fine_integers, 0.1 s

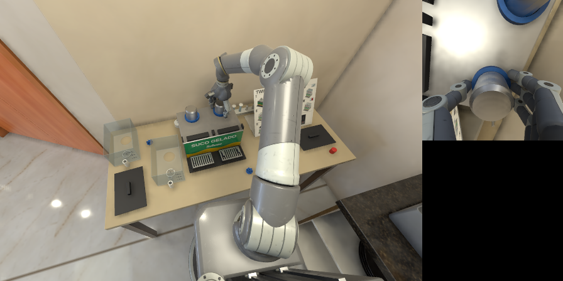R 724 -13 194, 3 1 -100, 93 38 3, 83, tips 0 -57 176, 30 39 178, 0 49 178, -30 40 178. Base. Camera 11 146 919, 56 -8 -82, -15 -99 0
72394,-1291,19380,17451,25947,392,8273,0,-5682,17567,3034,3924,17844,0,4920,17806,-3034,4016,17830,0,0,0

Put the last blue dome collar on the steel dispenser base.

72404,-1312,19312,17436,25934,436,9882,0,-6685,17567,3034,5473,17844,0,5772,17806,-3034,5516,17830,15,0,-1
